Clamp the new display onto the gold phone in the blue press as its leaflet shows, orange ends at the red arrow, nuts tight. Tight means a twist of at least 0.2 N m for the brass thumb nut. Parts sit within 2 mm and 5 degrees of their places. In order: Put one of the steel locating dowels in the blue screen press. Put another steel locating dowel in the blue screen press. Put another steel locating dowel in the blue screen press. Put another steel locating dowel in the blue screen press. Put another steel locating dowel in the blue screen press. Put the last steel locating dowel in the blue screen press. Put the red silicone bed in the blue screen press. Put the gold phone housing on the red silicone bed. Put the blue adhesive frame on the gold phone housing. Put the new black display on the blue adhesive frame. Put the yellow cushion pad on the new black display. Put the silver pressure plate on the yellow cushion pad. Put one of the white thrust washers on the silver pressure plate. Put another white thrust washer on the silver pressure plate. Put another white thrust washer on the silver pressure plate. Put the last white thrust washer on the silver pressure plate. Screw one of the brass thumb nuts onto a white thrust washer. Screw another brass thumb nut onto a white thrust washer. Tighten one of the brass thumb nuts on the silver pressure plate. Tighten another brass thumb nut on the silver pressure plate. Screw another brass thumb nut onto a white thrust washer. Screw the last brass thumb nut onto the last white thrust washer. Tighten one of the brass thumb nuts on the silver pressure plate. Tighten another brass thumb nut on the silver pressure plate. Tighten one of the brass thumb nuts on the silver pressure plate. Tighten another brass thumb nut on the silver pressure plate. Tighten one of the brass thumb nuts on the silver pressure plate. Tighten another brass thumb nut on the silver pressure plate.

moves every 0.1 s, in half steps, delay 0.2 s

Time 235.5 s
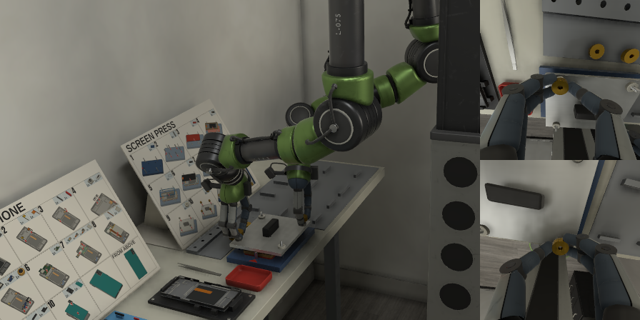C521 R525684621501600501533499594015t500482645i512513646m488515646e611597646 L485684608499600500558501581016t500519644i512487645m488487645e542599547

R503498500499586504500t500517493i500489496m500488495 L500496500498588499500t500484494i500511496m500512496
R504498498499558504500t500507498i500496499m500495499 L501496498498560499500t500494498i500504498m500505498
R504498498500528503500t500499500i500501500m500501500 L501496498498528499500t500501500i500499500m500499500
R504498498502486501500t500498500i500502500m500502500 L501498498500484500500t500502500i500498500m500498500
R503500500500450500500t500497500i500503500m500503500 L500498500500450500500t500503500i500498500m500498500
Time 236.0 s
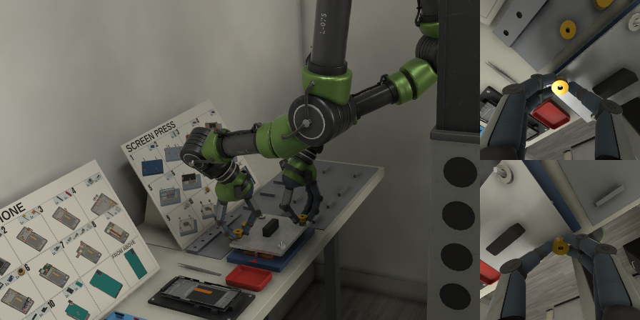C521 R525684621500600500588500548016t500482645i512514646m488516646e618596650 L485684608500600500598500521016t500520644i512486645m488486646e532598554

R503500500500428500500t500497500i500503500m500504500 L501500498500428500500
R501500498500406500500 L501500498500408500500t500501500
R501498498500388500500t500499499 L501500498500388500500t500498500
R498498499499372502500t500499499 L503500500502374501500t500499500i500496500m500496500
R498498499497366500500 L503498500502366501500
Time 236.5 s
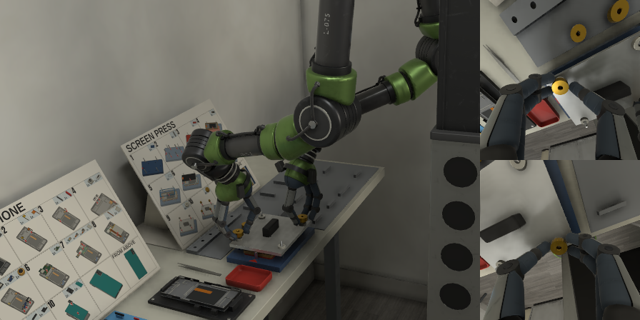C521 R526684622501600501562499579025t500477645i512518646m488520646e614597647 L485684608500600500581500559023t500523644i512483646m488483646e538599550

R500498497497364500500 L504498498502364501500
R500498497498364499500t500501501i500504500m500501500 L504498498502364501500t500501501i500497501m500498501
R500498500501374498500 L504498498502376501500
R500498500501390498500t500500501i500504500m500502500 L503498500502390504500m500499500
R502498501502404497500 L502498501502404504500m500499500
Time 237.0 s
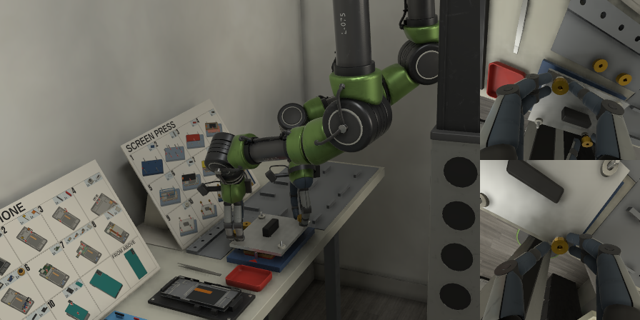C521 R526684621499600500478500597027t500476645i512519646m488521646e603598645 L485684608501600499506501600026t500522645i512479646m488479646e549598542

R502498501502428497500 L500498503502428504500
R500498500501458498500
L500498503502484501500
Lt500501500i500499500
Lm500499500
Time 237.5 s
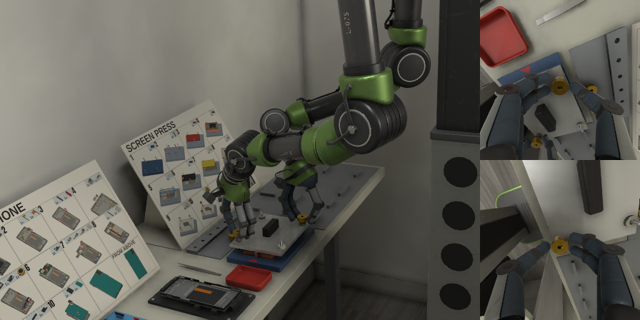C521 R525684622500600500423500564029t500476646i512523646m488523646e592599644 L485684608500600500444500583028t500523645i512478646m488478646e552597536

L503498500
hold
Rt500501500 Lm500501500
Rt500505500i500496500m500492500 Lt500495500i500505500m500505500
R503500500500502500500m500491500
R503500500500520500500t500505500i500496500m500496500 L504500498500520500500t500495500i500505500m500505500
R503500500500548500500t500500499i500496500m500496500 L502500497500548500500t500498500i500505500m500505500
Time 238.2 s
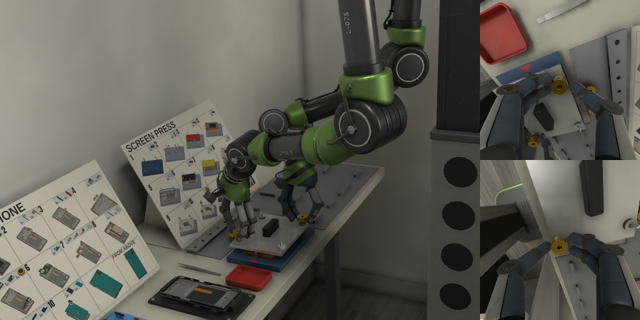C521 R525684622500600500422500562024t500479646i512521646m488519646e592599644 L485684608500600500443500582025t500522645i512480647m488480647e552597536

R503498500500572500500i500496500m500500501 L502500497500572500500t500501500i500505500m500505500
R501498498500594500500i500496500 L503498500500594500500t500493498i500503499m500503499
R501498498499612502500t500506498i500498499m500497498 L502498501500612500500t500484494i500508496m500508496
R503500500500626503500t500512497i500495498m500492497 L502498501502628501500t500476489i500514493m500513493
R503500500500634503500t500516494i500491496m500488495 L502498501503634500500m500513494
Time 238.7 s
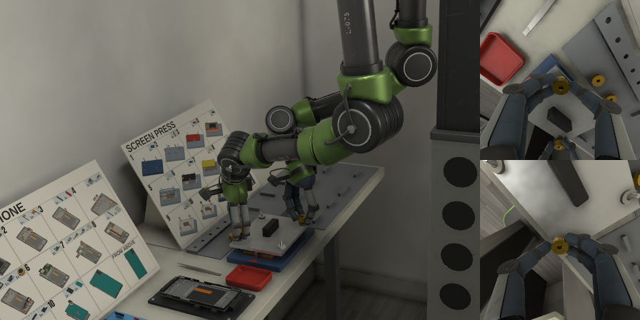C521 R525684621500600500465500594019t500479645i512515646m488516647e600599645 L485684608500600499492501600017t500520646i512485646m488486646e550598540

R503498500499636502500t500517493i500489496m500487495 L503496500501636498500t500478490i500514494m500514494
R503498500499636502500t500519492i500488495m500486494 L501496498498636499500t500478490i500515494m500515494
R504498501500626503500t500520491i500487494m500484493 L501496498498626499500
R504498501500608503500t500521491i500486494m500483493 L501496498500610497500
R504498501500594503500 L501496498500596497500
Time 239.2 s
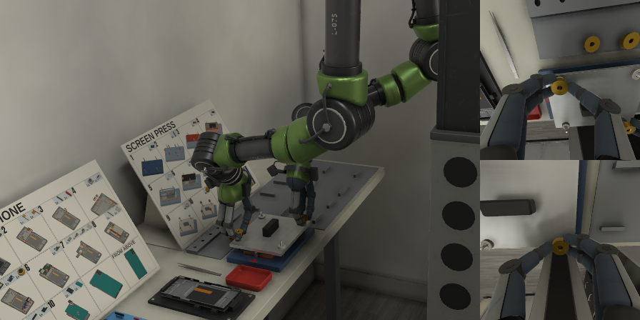C521 R525684621501600501559499581015t500482644i512514645m488515646e614597647 L485684608499600500579501561015t500518644i512486645m488486645e538599550

R503498500499574504500t500512496i500493498m500491497 L501496498498574499500t500488495i500509497m500509497
Rt500501500i500499500m500499500 L501496498498544499500t500499500i500501500m500501500
R503498500500506503500t500499500i500501500m500501500 L501496498500506500500t500501500i500499500m500499500
R503500500502466501500t500498500i500502500m500502500 L501496498500466500500t500502500i500498500m500498500
R501500498503438500500t500497499i500504499m500503499 L501498498500438500500t500503499i500497499m500497499
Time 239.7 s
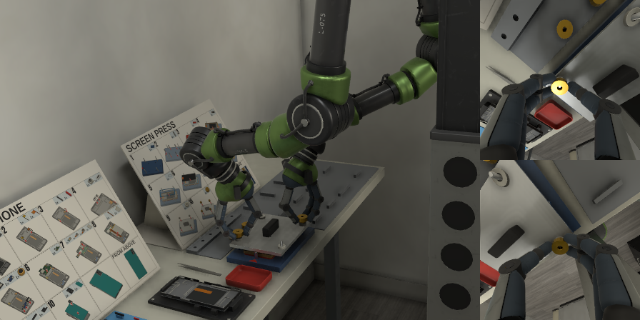C521 R525684621500600500589500545018t500480645i512515646m488516647e618596651 L485684608500600500598500519019t500520645i512484646m488484646e532598555

R501500498500418500500i500503500 L501498498500418500500t500502500
R500498497500396500500i500502500m500502500 L501500498500398500500
R500498497499378502500 L501500498500380500500i500497501m500497501
R498498496499368502500 L503500500502370501500i500497501m500497501
R500498497498364499500t500501501i500503501m500503501 L503498500502364501500t500501500i500497501m500497501
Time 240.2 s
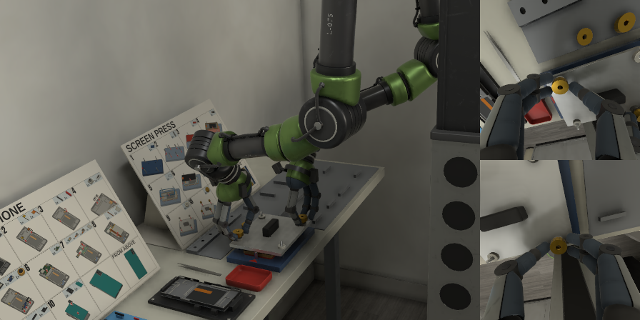C521 R526684622500600501546499589024t500477644i512518645m488519646e613597646 L485684608500600499569501573025t500523645i512481645m488481645e539599549

R500498500500364497500t500500501i500504501m500504500 L503498500502364501500m500498501
R500498500500368497500 L501498498502368501500i500498500
R500498500500382497500t500499501m500502500 L503498500502384504500m500499500
R502498501501398498500i500502500 L503498500502398504500t500501501i500499500m500499500
R502498501501414498500t500504500i500496500m500496500 L503498502502416504500t500496501i500504501m500505500
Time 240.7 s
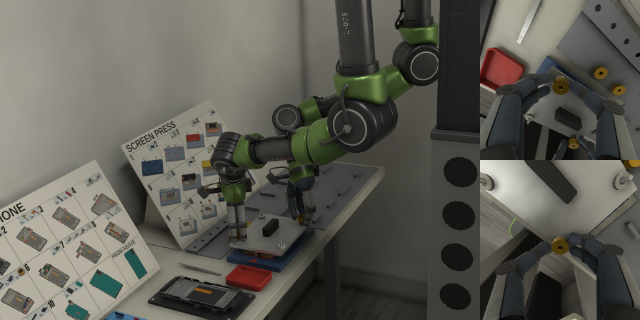C521 R525684621499600500452500588028t500476645i512522646m488522646e598599644 L486684607501600498478502598029t500524645i512478646m488478647e551598539

R503498500501444498500t500505500 L502498504503444502500t500491500i500508500m500505500
R503500500501480498500t500505500m500496500 L500496503503480502500t500499500i500505500m500505500
R500500500501524498500t500505500i500496500m500496500 L501498498500524500500t500502500i500506500m500505500
R500500500500558500500t500499500i500496501m500496501 L502500497499558502500t500493498i500503499m500503499
R500500500500584500500t500499499i500496500m500496500 L503500500500582500500t500483494i500509496m500509496
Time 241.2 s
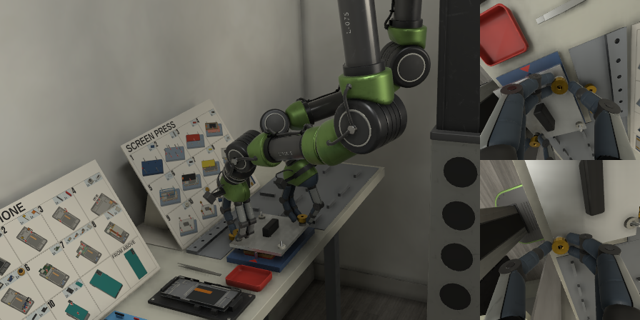C521 R526684621500600500424500565021t500480646i512518646m488519646e593599644 L485684608500600500445500584021t500521646i512483647m488483647e552597536

R502500501500604500500t500508498i500498499m500497499 L502498501500604500500t500480492i500510495m500510495
R503498500500620500500t500517494i500493497m500492496 L503498500500622500500t500480492i500511496m500511496
R503498500499632502500t500524490i500488494m500486494 L503498500503632500500t500479491i500512495m500513495
R503498500500636503500i500487494 L503498500501636498500t500477489i500514494m500515494
R502498501500636503500 L503496500501638498500
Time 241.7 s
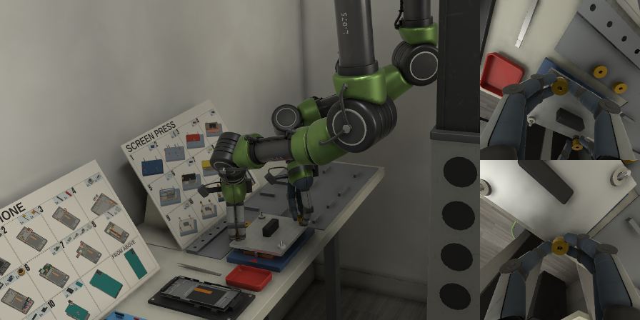C521 R525684621501600501493499600016t500482645i512514646m488515646e604598645 L485684608499600499521501598016t500519645i512486645m488486645e547598543

R503498502500632503500t500521491i500488495 L503496500500634497500t500477490
R504496501500616503500t500520491 L501496498500618497500
R504496501499600504500 L501496498498600499500
R504498501499586504500t500518493i500490496m500489496 L501496498498588499500t500481492i500512495m500513495
R503496500499560504500t500508497i500496498m500495498 L501496498498562499500t500492497i500505498m500505498
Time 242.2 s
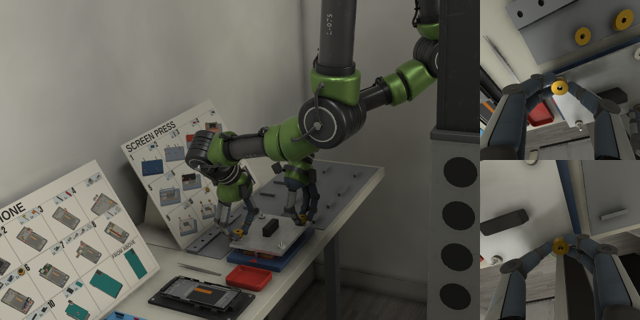C521 R525684621501600501571498571015t500482645i512514646m488515646e615597648 L485684608499600501587501549015t500518645i512486645m488485645e537599551

R503496500500530503500t500499500i500501500m500501500 L501496498498532499500t500501500i500499500m500499500
R503498500502490501500t500498500i500502500m500502500 L501498498498488499500t500502500i500498500m500498500
R503498500503454500500t500497500i500503500m500503500 L501498498498454499500t500503500i500497500m500498500
R503500500500430500500t500497500i500504500m500504500 L501498498498430499500t500503500i500497500m500497500
R501500498500408500500 L501498498500410500500
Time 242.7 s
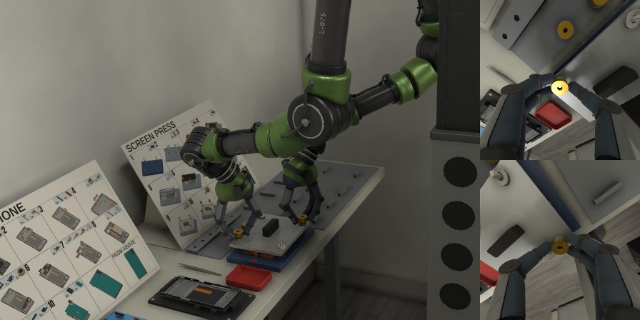C521 R525684622500600501585499553021t500479645i512517646m488518646e618596650 L485684608499600500596500528021t500521645i512484646m488483646e533598554

R500498497499388502500t500498500 L501500498502390501500t500501500
R500496497499374502500t500499499 L504500498502374501500i500496500m500497500
R498498499497366500500t500500499i500501500m500501500 L504498498502366501500
R498498499498364499500t500501500i500502500m500502500 L504498498502364501500i500497501m500497501
R498500499500364497500t500500501i500502500 L501498498502364501500i500498501
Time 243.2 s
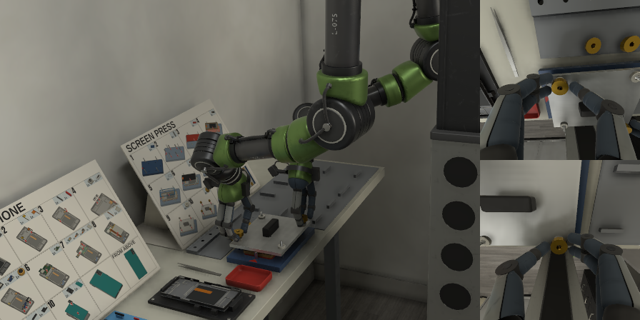C521 R526684621499600501530499596027t500476645i512520646m488521646e613597646 L485684608500600499555501584026t500523645i512480646m488479646e541599548

R501498498501374498500 L503498500502374501500t500501500
R500498500501388498500i500502500 L503498500503390502500
R502498501501402498500i500501501 L503498500502404504500
R502498501501426498500t500505500i500496501m500496500 L502498501502426504500t500492501i500505500m500506500
R503500500501456498500i500491500 Lt500491501
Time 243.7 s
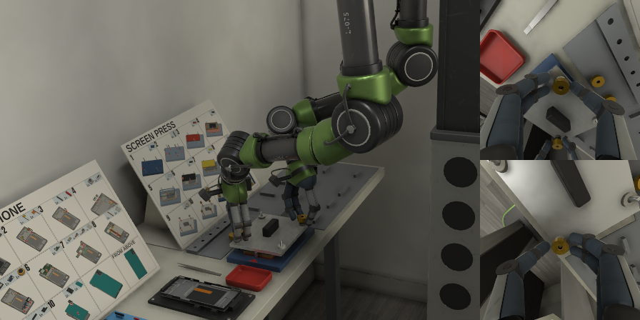C521 R525684621499600500441499581029t500476646i512522646m488523646e597599644 L485684607501600499466501594029t500524645i512477647m488477647e551598539

R503500500501498498500t500506500i500495500m500496500 L502498504502498501500t500501500i500505500m500506500
R500500500501540498500t500501500i500495500m500496500 L503500500500540500500i500505500m500506500
R500500500501570498500m500496500 L504500498500568500500t500493498i500502499m500503499
R500498500500592500500i500499500m500496500 L502498501500592500500t500484495i500507497m500507497
R503500500500610500500t500511496i500495498m500495498 L502498501502612501500t500477492i500511495m500512495
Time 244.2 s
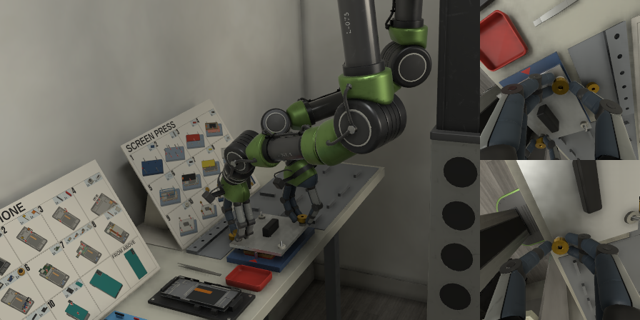C521 R525684621500600500432500573020t500479646i512516647m488518646e593599644 L486684608500600499455501590021t500523646i512484647m488485647e552597537

R503498500499626502500t500519493i500489496m500490496 L503498500501626498500t500475489i500513494m500515493
R503498500499632502500t500523490i500485494m500487494 L503496500501634498500m500516493
R503498500500636503500i500486494 L501496498501636498500t500478490i500513495m500515494
R504498501500636503500t500520491 L501496498501638498500t500479491m500514494
R504498501500626503500m500488495 L500496497500628497500
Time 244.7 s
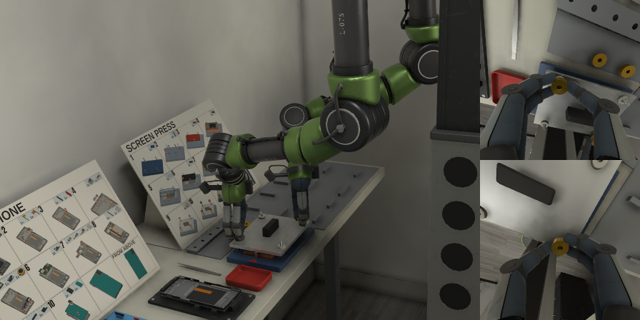C521 R525684621501600501521499598015t500482645i512514646m488515646e609598645 L486684608499600499547501588015t500518645i512485645m488486646e544599546

R504498501500610503500 L500496500498610499500
R504498501500594503500 L500496500498594499500
R503498500499576504500t500513495i500491497m500492497 L500496500498578499500t500486495i500509497m500509497
R503498500499548504500t500503499i500498499m500498499 L500496500498550499500t500497499i500502499m500502499
R503498500500514503500t500499500i500501500m500501500 L500496500498516499500t500501500i500499500m500499500
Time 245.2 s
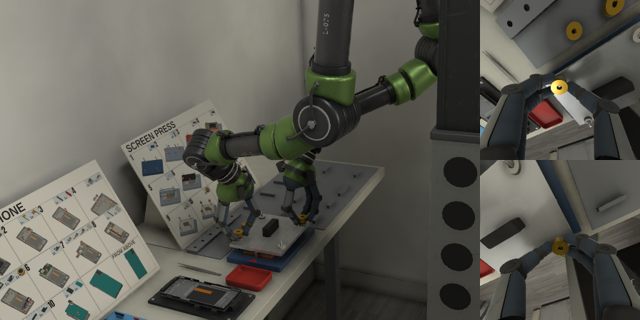C521 R525684621501600500585499552016t500482645i512514646m488515646e617596650 L486684608499600501596501527015t500518645i512485646m488485646e533598554

R503498500500474500500t500498500i500502500m500502500 L500498500498474499500t500502500i500498500m500498500
R503500500501442498500t500497500i500503500m500503500 L500498500500442500500t500503500i500497500m500498500
R501500498500422500500t500497500i500504500m500504500 L501498498500422500500t500504500i500496500m500497500
R500498497500400500500t500497500 L502500497500402500500i500497500
R500498497499382502500 L502500497500384500500t500501500m500497500
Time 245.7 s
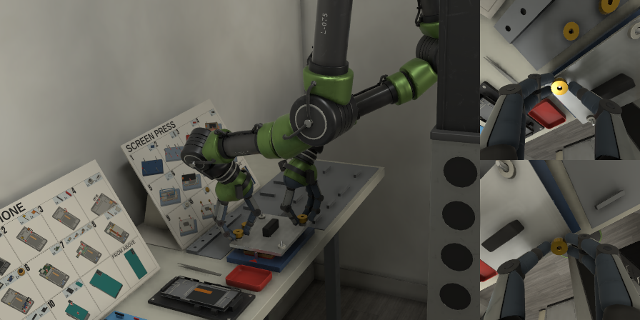C521 R526685622501600501575499566024t500477646i512518646m488519646e617596648 L485684608500600500590500543024t500522646i512481646m488481647e535598552

R497496498499370502500i500502500 L502500497502370501500i500498501m500497500
R500498497497364500500t500501500i500503500m500501500 L501498498502366501500t500501500
R500498497498364499500t500501500i500503500m500502501 L503498500502364501500t500501500i500498501
R500498500498366499500 L503498500502366501500m500499500
R500498500501380498500 L503498500502380501500i500499500
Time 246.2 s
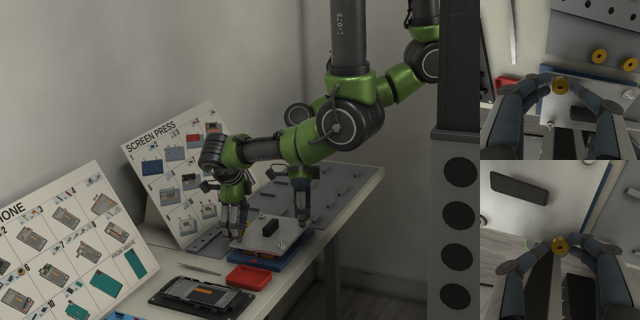C521 R525684621499600500491500600028t500476646i512521647m488521646e605598645 L485684608501600499519501598029t500524646i512478647m488478647e547599543

R502498501501394498500i500501500m500501500 L503498500502396504500
R503498500502408497500 L502498501502410504500
R503498500501436498500 L503498502502438504500
L500496503503466502500
L502498501
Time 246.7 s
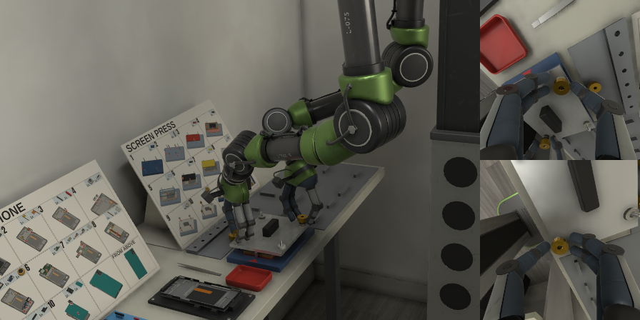C521 R525684621499600500428499569029t500476645i512523647m488523647e594599644 L486684607501600499450501587030t500524646i512477647m488477647e552598537

R502500501501498498500
hold
hold
hold
hold
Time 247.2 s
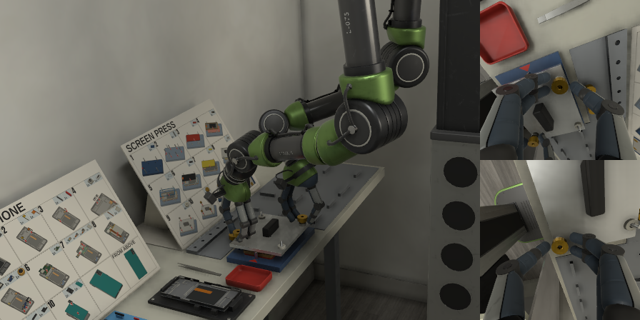C521 R525684622500600500422500562029t500476645i512523647m488523647e592599644 L486684608500600500442500582030t500524646i512477647m488477647e552597536

hold
R503500500
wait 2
Rt500505500i500495500m500495500 L503498500500502500500t500495500i500505500m500505500
R503500500500506500500 L503498500500508500500
R503500500500530500500t500505500i500495500m500495500 L501500498500532500500t500495500i500505500m500505500
R503498500500558500500t500500499i500495500m500495500 L501500498500558500500t500499500i500505500m500505500
R500498500499582502500t500501500i500498500m500498500 L501500498500580500500t500498500i500501500m500501500
R500498500500602503500t500510497i500494498m500494498 L503498500500602500500t500492497i500504498m500504498
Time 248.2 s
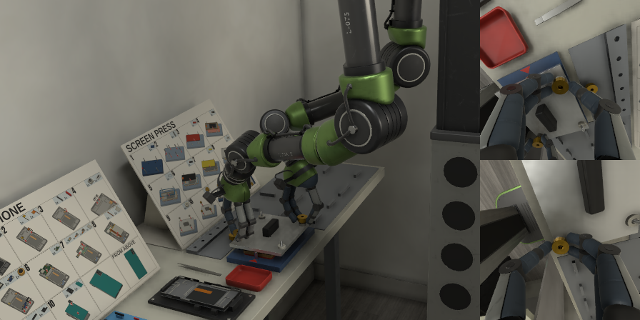C521 R526684621500600500428500569021t500480646i512518647m488518647e592599644 L485684608500600500451500587021t500521646i512482647m488482647e552597536

R503500500499618502500t500519493i500488495m500489495 L502498501500620500500t500484494i500509496m500509496
R503498500499630502500t500524489i500484493m500484493 L502498501500630500500t500477490i500514494m500514494
R502498501499634502500t500522490i500486494 L502498501500636500500t500477489i500514494m500514494
R502498501500636503500t500522490i500485494 L503496500501636498500t500477490i500515494m500515494
R503498502500634503500 L501496498501634498500t500478490
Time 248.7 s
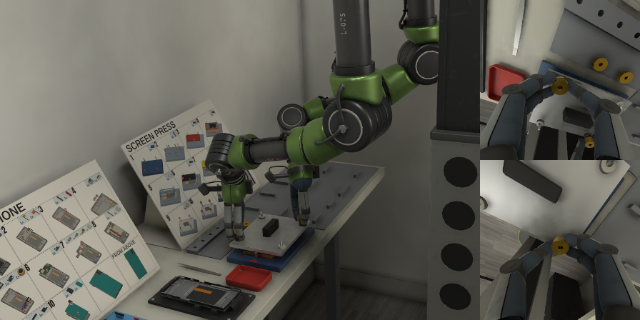C521 R526685621501600500511500599015t500482645i512515646m488514646e607598645 L485685608499600499539501592015t500518645i512486645m488485645e545599545

R503498502500618503500 L501496498500618497500
R503498502500602503500 L501496498498602499500
R503498502500588503500t500520491i500487495m500487495 L501496498498588499500t500480492i500514495m500514495
R502498501500562503500t500509497i500494498m500494498 L501496498497564500500t500491497i500507498m500506498
Rt500499500i500501500m500501500 Lt500501500i500499500m500499500
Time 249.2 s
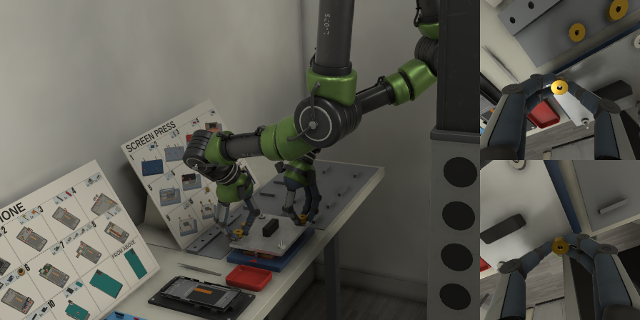C521 R525685621501600500583499556015t500482645i512514646m488514646e617596649 L485685608499600501595500532015t500518645i512486646m488485645e534598553

R504498501500492503500t500498500i500502500m500502500 L500498500498494499500t500502500i500498500m500498500
R504500501502456501500t500497500i500503500m500502500 L500498500500456500500t500503500i500498500m500498500
R503500500502432501500t500497500i500504500m500503500 L501498498500432500500t500503500i500497500m500497500
R500500500500412500500m500503500 L501500498500410500500
R501498498500392500500 L501500498500392500500i500497500m500498500
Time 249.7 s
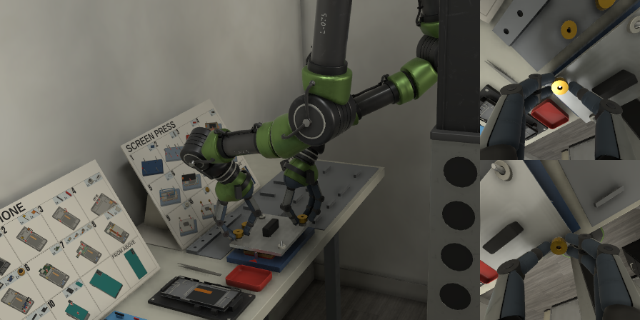C521 R526685622500600500582500557022t500477645i512517646m488517646e618596650 L485684608499600500595501532022t500522645i512483646m488482646e533598554

R498498499500374500500t500500499 L501500498502376501500i500497500m500497500
R497498498499366502500 L503498500502368501500i500497500
R497498498497364500500 L503498500502364501500t500501500m500498500
R501498498498364499500t500501500i500502500m500502500 L503498500502364501500
R501498498500372497500m500503500 L503498500503372502500i500499500m500499500
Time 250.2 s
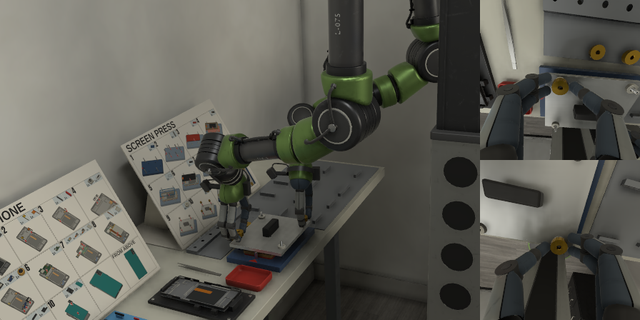C521 R526685622499600501502499600026t500476645i512520646m488519646e607598645 L485684608500600498530501596028t500523645i512478646m488478646e546599544

R501498498501386498500t500500501 L503498500502388504500
R500498500502400497500i500502501m500502501 L503498500502402504500
R502498501501422498500t500506501i500496501m500496501 L502498501502424504500t500493500i500504500m500506500
R500498500501454498500t500505500 L503498502503454502500i500506500
R502500501501494498500t500505500i500494500m500495500 L502498501502494501500t500496499i500503500m500502500
